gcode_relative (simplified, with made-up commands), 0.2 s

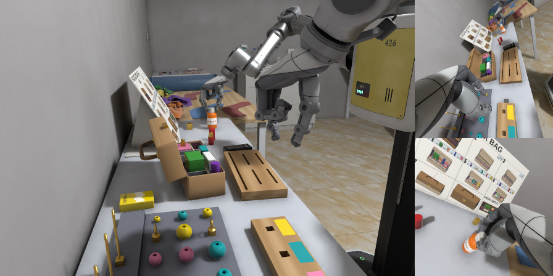R 509 -476 91, 4 1 -100, 96 -29 3, 17, tips 16 33 134, 26 65 135, 8 66 135, -11 47 60. L 504 287 204, 0 0 -100, -50 87 0, 13, tips 15 -30 134, 16 -71 136, 7 -47 79, -11 -43 71. Base. Camera 698 730 354, -13 -94 -31, -99 15 -3

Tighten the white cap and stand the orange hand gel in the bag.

T1 G91 G1 X-0.4 Y-0.4 Z0.5 A-0.1 B0.2 C13.3 S1.8
T1 M100 (thumb) 0.0 0.0 1.0
T2 G91 G1 X-0.3 Y0.0 Z0.2 A0.0 B0.0 C0.0 S13.0
